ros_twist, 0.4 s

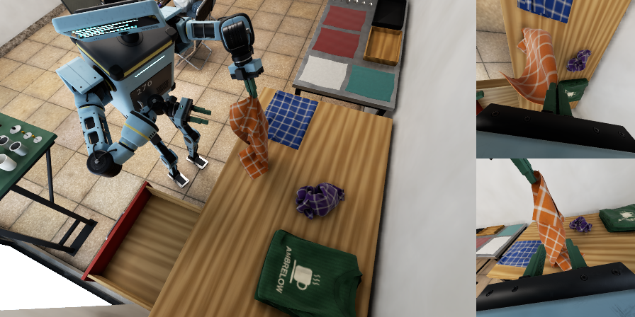R 503 -27 1089, 85 47 -23, 48 -88 0, 40. L 652 93 1207, 43 -12 -90, 90 18 40, 2. Base. Camera 1040 -431 1852, -35 37 -86, 78 62 -5

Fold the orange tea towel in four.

right_twist: {linear: {x: -0.016, y: 0.012, z: -0.004}, angular: {x: -0.02, y: 0.02, z: -0.07}}
right_gripper: {position: 0.040}
left_twist: {linear: {x: -0.025, y: -0.002, z: -0.009}, angular: {x: -0.20, y: 0.37, z: 0.10}}
left_gripper: {position: 0.000}
cmd_vel: {linear: {x: 0.000, y: 0.000}, angular: {z: 0.000}}
